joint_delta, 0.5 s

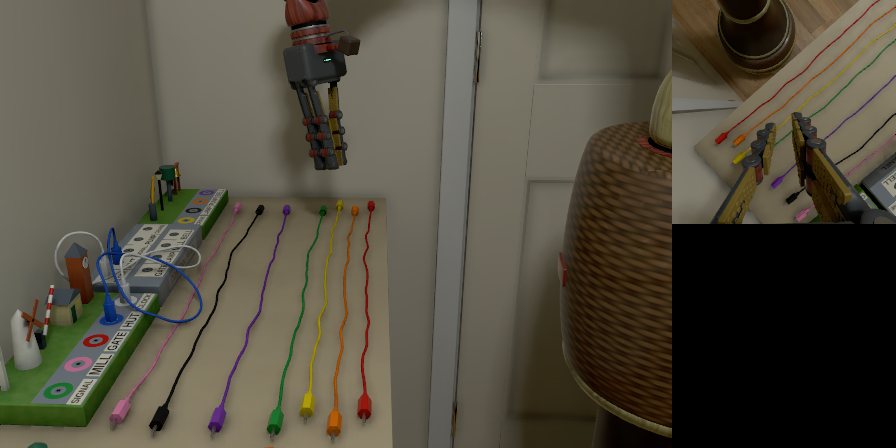R joints 16 9 62 60 4 61 13, 559 -133 140, -19 11 -98, 51 86 0, 21. Torso joints 251. Base. Camera 342 902 433, 19 -91 -36, -98 -20 -1

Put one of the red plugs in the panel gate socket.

R569395564592454324840500 B500500500
